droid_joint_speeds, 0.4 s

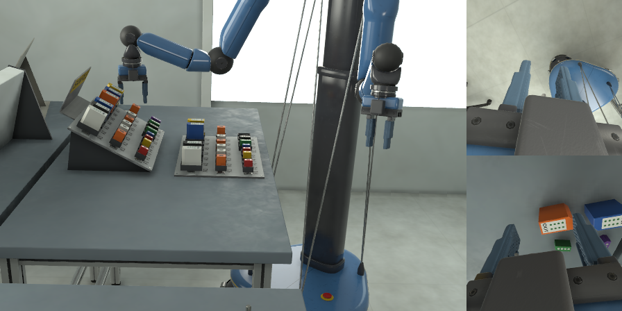R joints 42 19 92 0 -112 -97, 421 -526 99, -1 1 -100, 81 -58 -1, 72. L joints 31 -6 131 0 -114 -25, 361 384 143, 17 10 -98, 12 -99 -8, 36. Torso joints 766. Base. Camera 1663 950 588, -73 -59 -34, -64 77 4

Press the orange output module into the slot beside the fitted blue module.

[0.09, 0.09, -0.27, 0.00, 0.19, -0.13, 0.23, -0.01, 0.00, 0.00, 0.00, 0.00, 0.00, 0.62, 0.000, 0.000, 0.000, 0.000]
